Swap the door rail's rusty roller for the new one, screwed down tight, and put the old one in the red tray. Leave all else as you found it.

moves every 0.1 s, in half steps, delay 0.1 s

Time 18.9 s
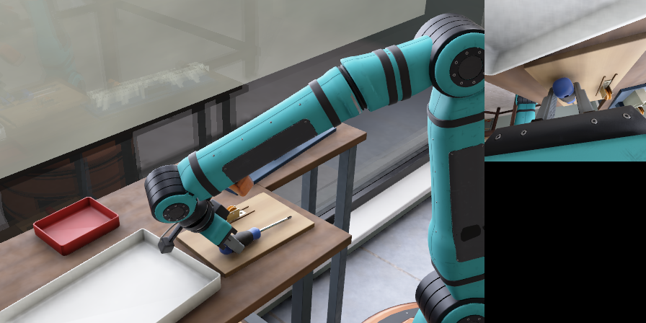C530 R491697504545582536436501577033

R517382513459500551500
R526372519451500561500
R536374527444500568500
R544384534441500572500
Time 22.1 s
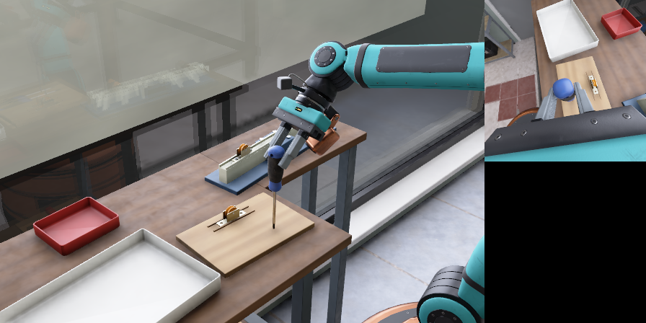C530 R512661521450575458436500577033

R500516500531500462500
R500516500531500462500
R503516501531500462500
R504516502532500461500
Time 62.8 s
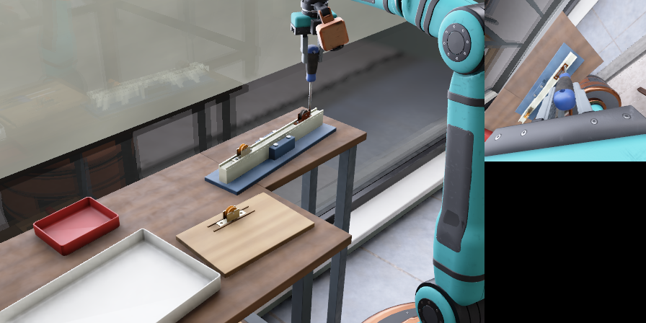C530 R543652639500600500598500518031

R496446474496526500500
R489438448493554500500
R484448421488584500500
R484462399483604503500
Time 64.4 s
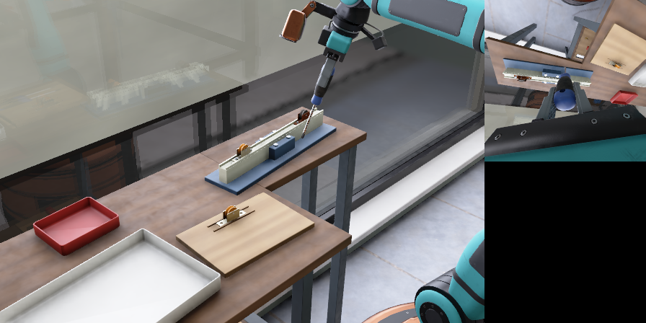C530 R542642575470594514459500409031

R486502410506566510500
R484500421506560510500
R481502425507556507500
R478502427507554507500
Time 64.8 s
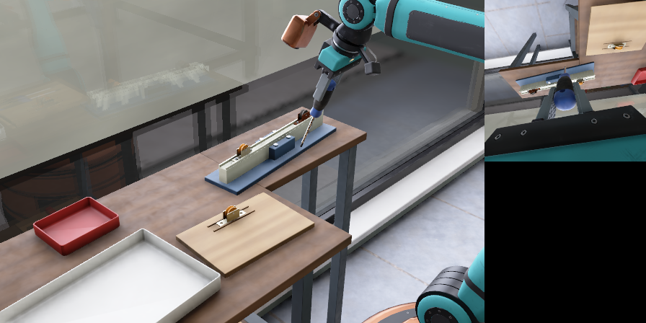C530 R540643560473592529427501431031

R474502429506552506500
R474502431506550506500
R469504432506550506500
R466506430507552503500
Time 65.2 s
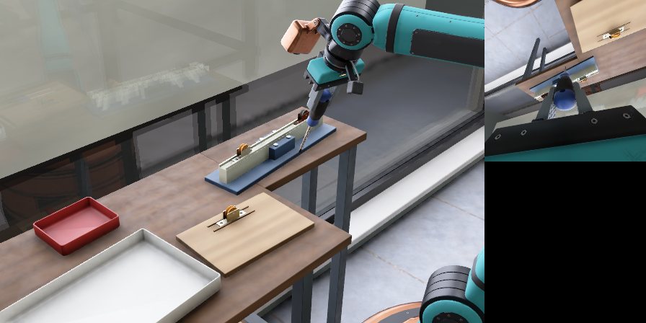C530 R536643549481590540410500456031

R462506427507554503500
R459508427508556502500
R450512420510566501500
R437518410511578498500
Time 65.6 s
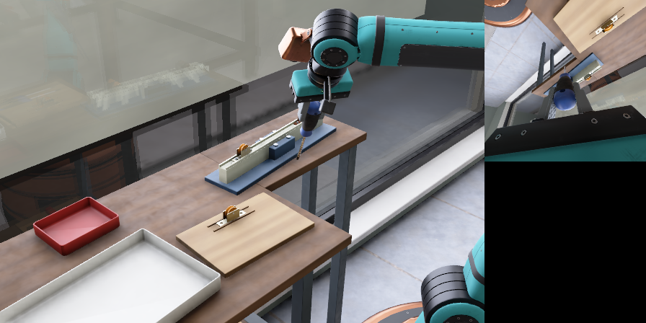C530 R530645537493587548401500486031

R421532400512590497500
R410546398513598494500
R410564412514598492500
R417580434511594491500
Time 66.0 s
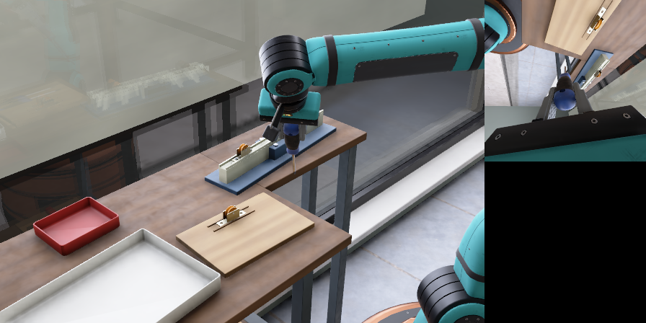C530 R519649523515584552404499529031

R433588461509580492500
R453586485507564493500
R465578496504542495500
R470572493
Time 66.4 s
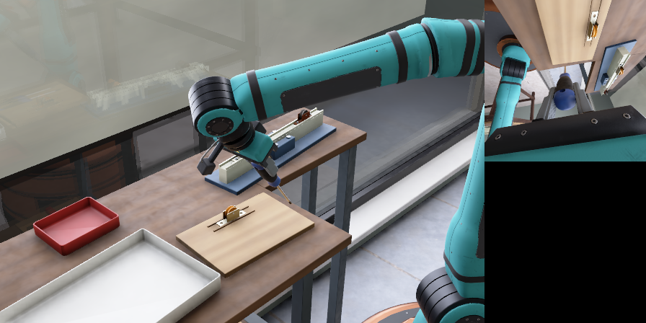C530 R506664515544579542431500572031

R467570481
R462566469500502500500
R460566466
R463572467
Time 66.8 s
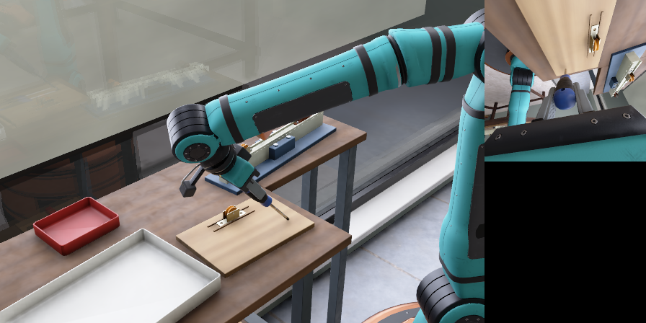C530 R501674512548578541435500576032

R467574469
R470576471
R475574475
R481572481
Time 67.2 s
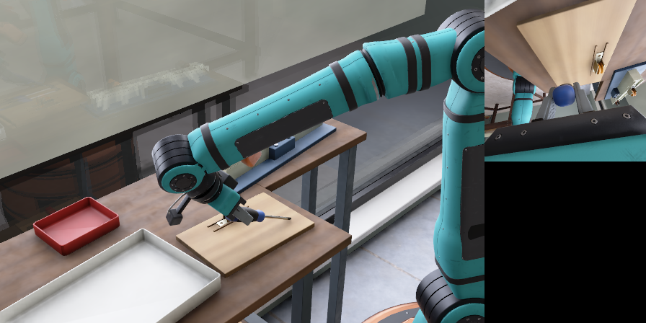C530 R495687507548578540436500576032

R487564487
R492554491
R497538495
hold
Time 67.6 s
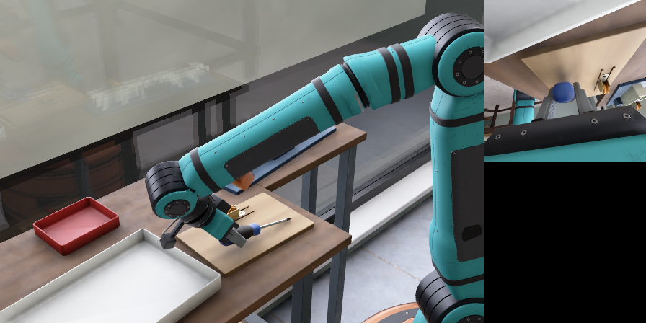C530 R492698505548578540436500577032

R502508499498502504523
hold
hold
R502498499498500501500
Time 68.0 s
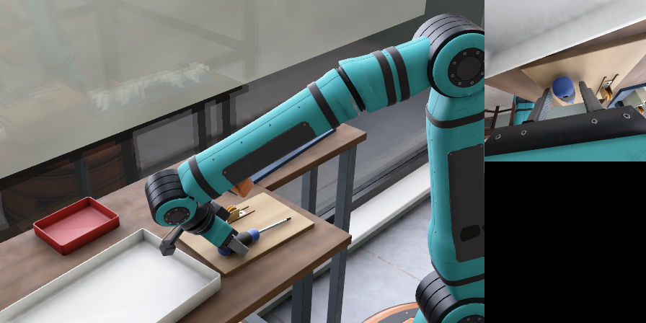C530 R491701504548578540436500577055

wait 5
R503496501
hold
hold
R503480501
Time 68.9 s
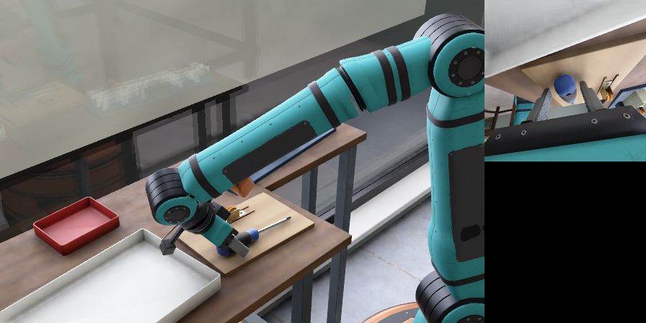C530 R491701504548579539436500577055

R503460501500498500500
R504430507499490503500
R506408517498480504500
R517402550494460506500
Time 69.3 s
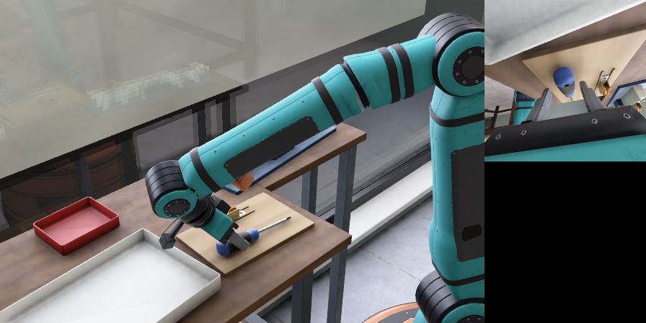C530 R491694505546579540434500575055

R529408588493444507500
R540430621489428509500
R546454638486418508500
R548474645485408507500
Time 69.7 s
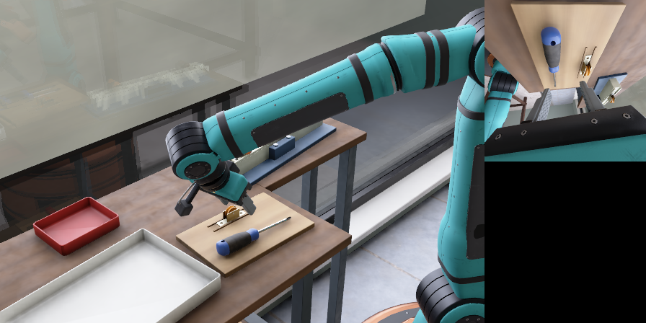C530 R496680519529583547414501550055

R548488645484404505500
R546494634484406505500
R544498623485410502500
R539498612485416502462
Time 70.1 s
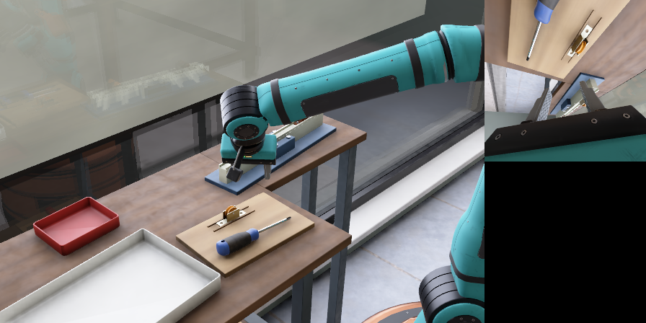C530 R503678543501589546400502500055

R537500602488420500500
R536500595487424499500
R536500591489426497500
R536498591490426495500
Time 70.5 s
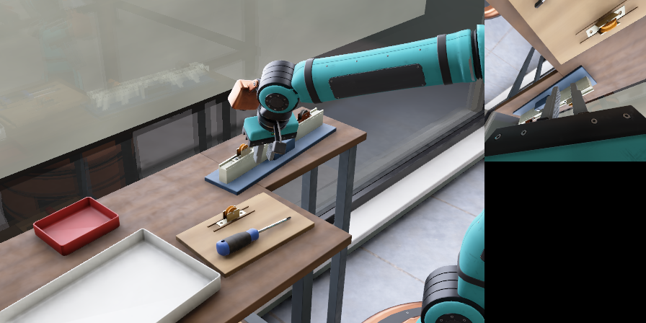C530 R508678557485592535408501460017

R537498590491426494500
R538498592492426491500
R542500594493424488500
R544500597492420486500
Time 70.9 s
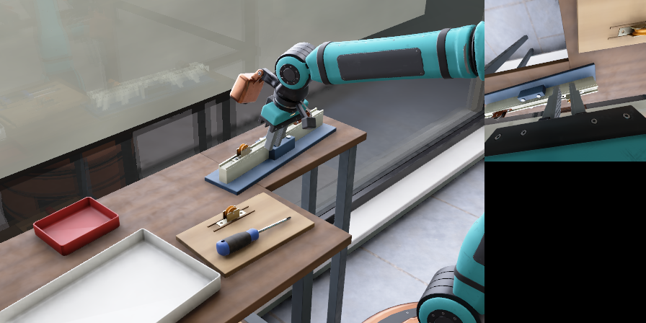C530 R515678574477595519437500422017

R548498607493414485500
R554500617494406483500
R559500628497402480500
R564500637501400478500
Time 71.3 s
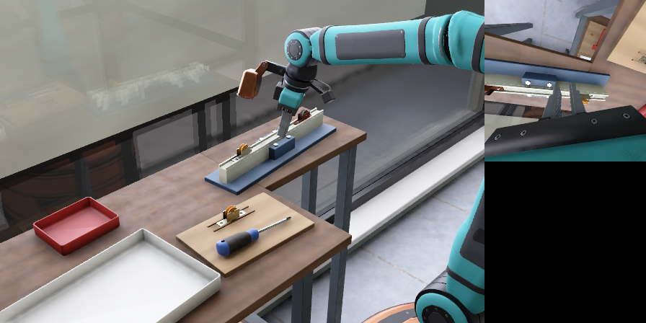C530 R523679593479598504483500401017

R566500643503402479500
R568500646506404480500
R566502643507412481500
R561506636508420483500
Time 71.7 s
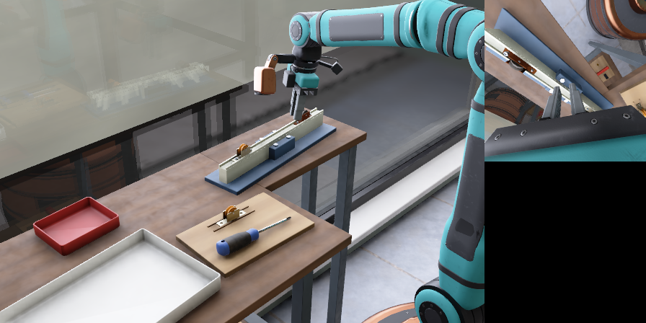C530 R533679616490599497538501408017

R555510622508434486500
R545516602507448489500
R533518576506462491500
R522520550506474494500
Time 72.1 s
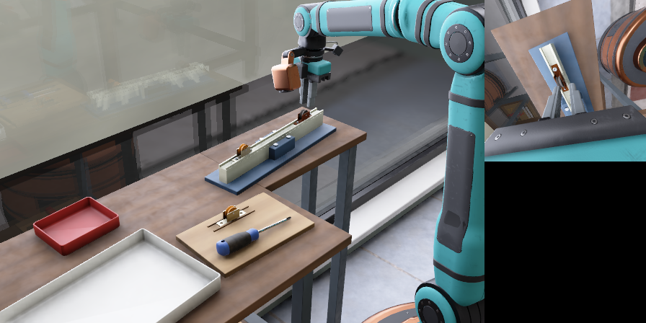C530 R542681636498600498569500428017

R512516528
R505510511503492498500
hold
hold
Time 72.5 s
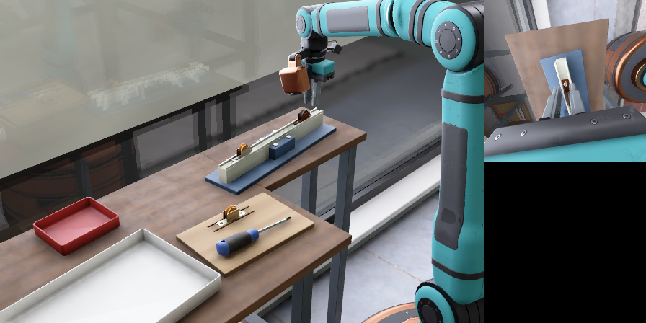C530 R544684641500600500576500435017

R501498497500500500500
hold
hold
R501510497
R501522497
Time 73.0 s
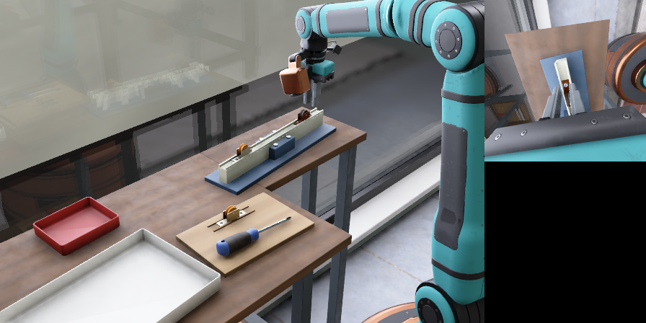C530 R544684641500600500576500435017

R501530497
R501530497
R501526497
R501522497
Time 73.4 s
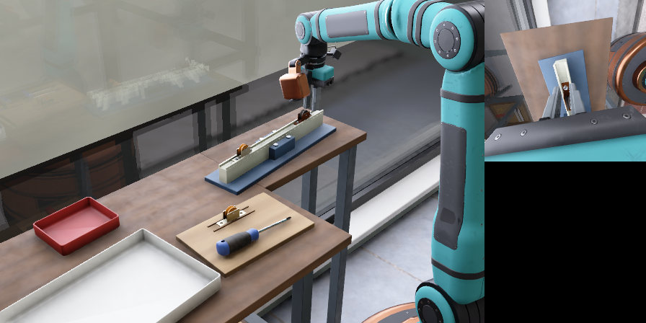C530 R544689641500600500576500435017

hold
R499504498500500500483
R499500498
hold
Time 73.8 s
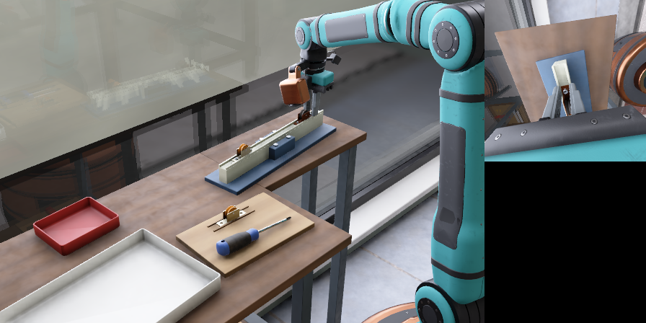C530 R544691641500600500576500435009

hold
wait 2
R502484499
R501466497
R497442488
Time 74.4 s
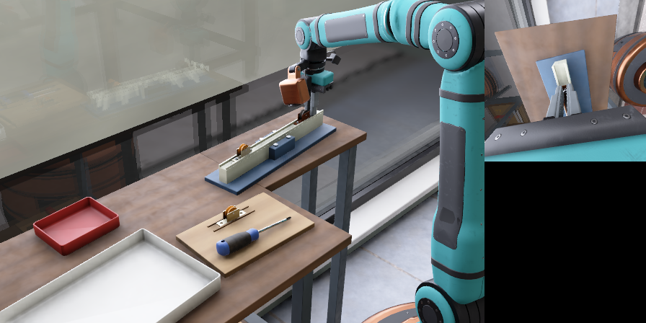C530 R544691641500600500576500435008

R488428472500502500500
R470432434
R452446396500504500500
R437464365500504500500
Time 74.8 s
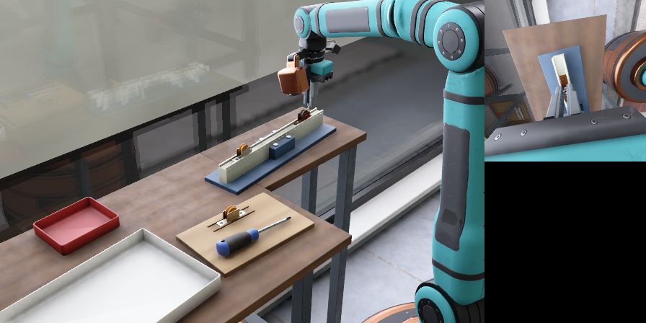C530 R541680635500600500575500434008

R431478352500506500500
R429490349498506501500
R430496346498506501500
R429498344499506503500
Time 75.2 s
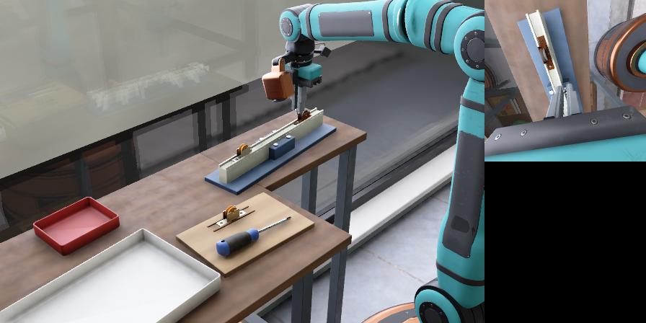C530 R530677611501600500573500432008

R429498344499506503500
R429498344498508501500
R430498346498508501500
R430500346498508501500
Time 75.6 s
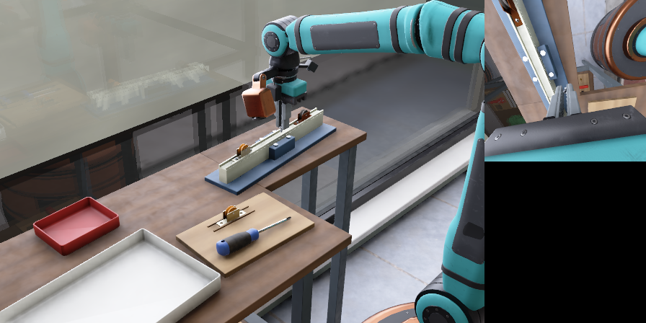C530 R520677589500600501571500429008

R429500344
R429504344497506502500
R430508346497506502500
R433520355498506501500
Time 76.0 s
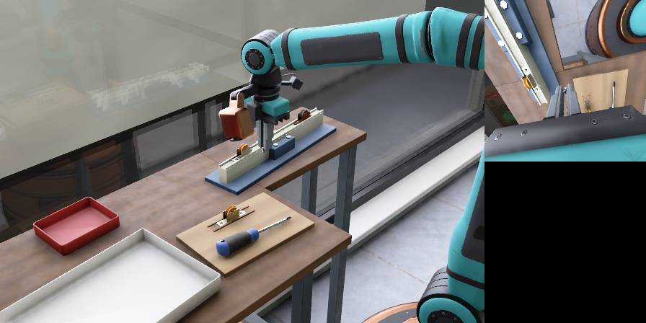C530 R506677561501600501567500426008

R439534368498504501500
R453550398498504501500
R469560427
R484556458
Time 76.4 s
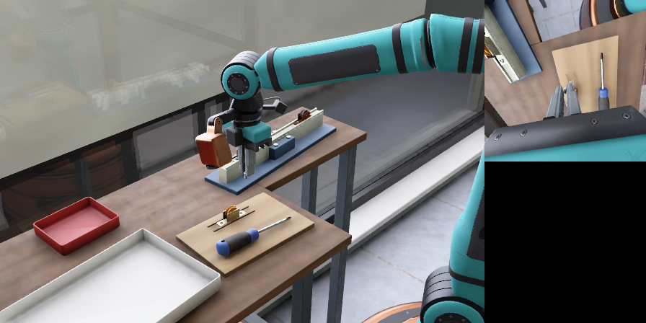C530 R497682542501600501566500425008

R493544481
R499526494
hold
hold
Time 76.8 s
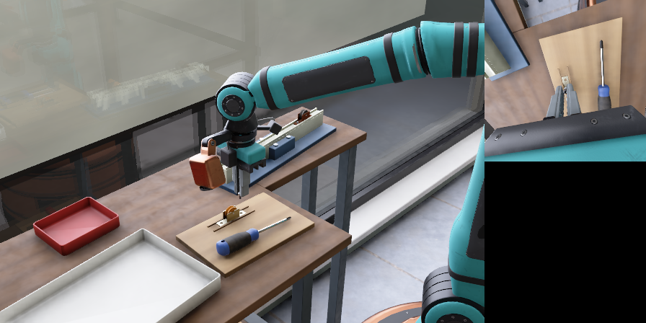C530 R495690537500600500565500424008

hold
hold
R503512501
R503526501
R503538501
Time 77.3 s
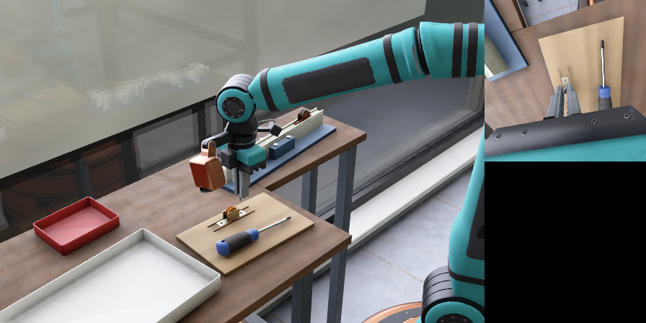C530 R495692537500600500565500424008

R503540501
R502532499
R502524499
R502516499
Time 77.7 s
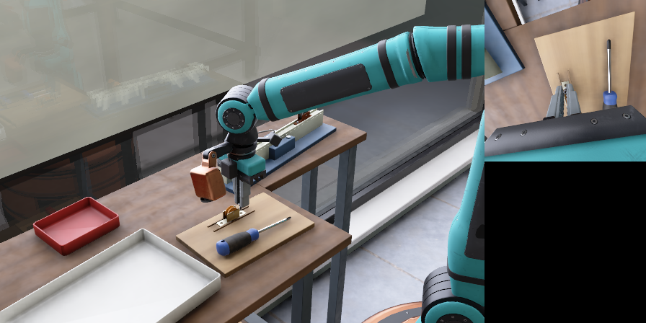C530 R495698537500600500565500424008

R502510499
R503506501
hold
hold
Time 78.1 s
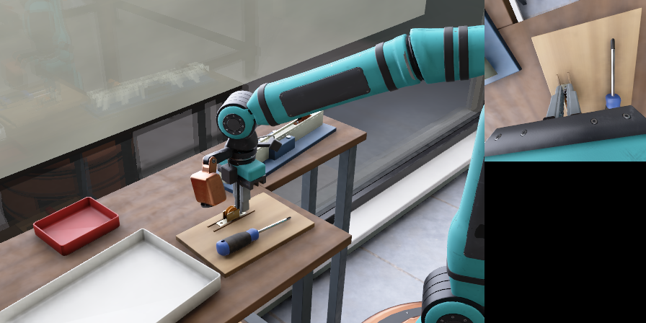C530 R495700537500600500565500424008

R502500499500500500512
hold
hold
hold
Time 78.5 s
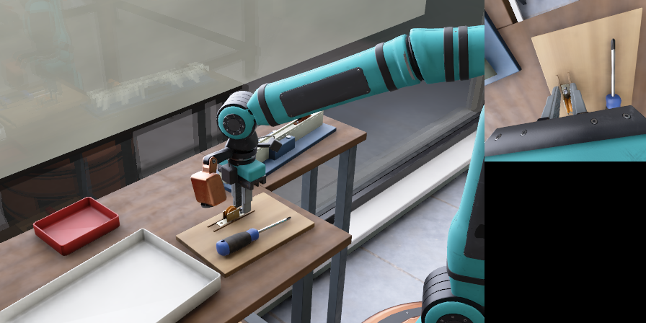C530 R495700537500600500565500424020

hold
hold
hold
hold
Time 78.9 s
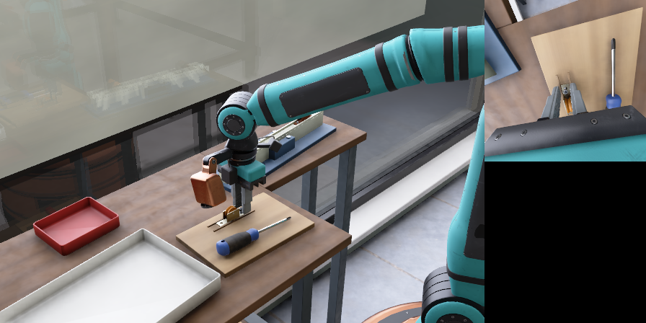C530 R495700537500600500565500424020

R503480501
R504458502500500500514
R508426509
R514406527
R531404561501498502500
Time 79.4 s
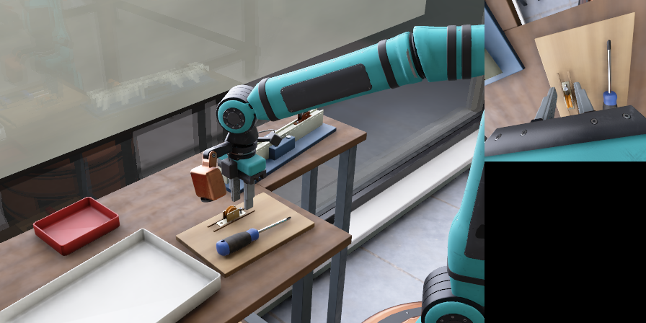C530 R495693538500600500565500424034

R545418599500496500500
R558442627500494500500
R565462641500494500500
R569480648502494499500
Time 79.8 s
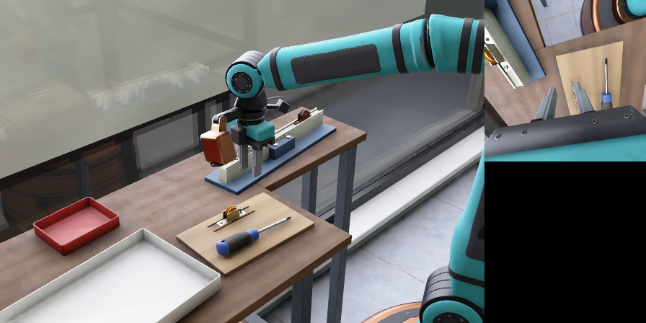C530 R502681554500600499567500426034

R571490651502494499500
R571498651502492499500
R572498653502492499500
R572500653502492499500
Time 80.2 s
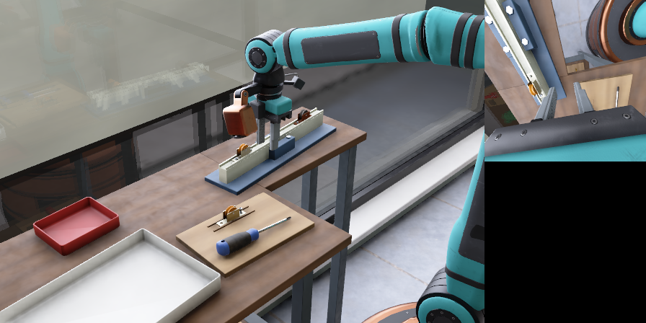C530 R513679578499600499570500428034

R572500653503494498500
R571500651503494498500
R571502651503494498500
R570504650502494499500
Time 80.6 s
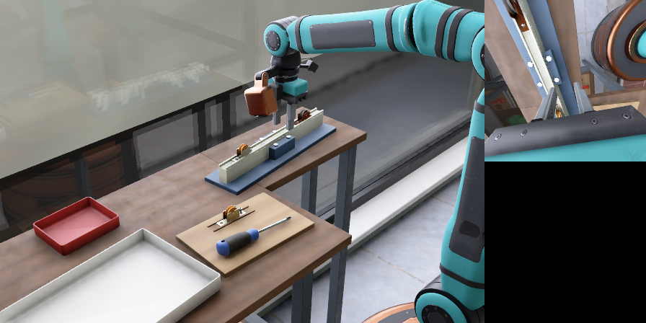C530 R525679603499600499572500431034

R569510648502494499500
R563516635502494499500
R553526615
R537540578
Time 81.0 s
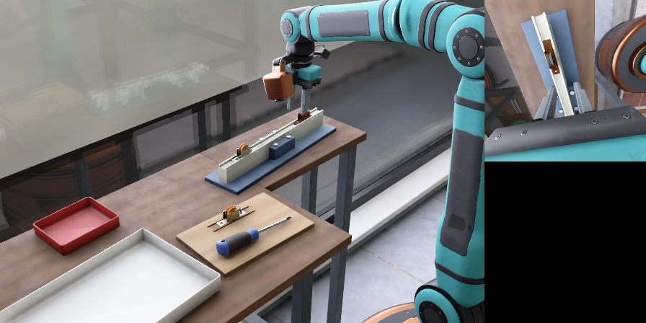C530 R534680625499600499575500433034

R522550543502498499500
R510548515
R502540503
R500522500
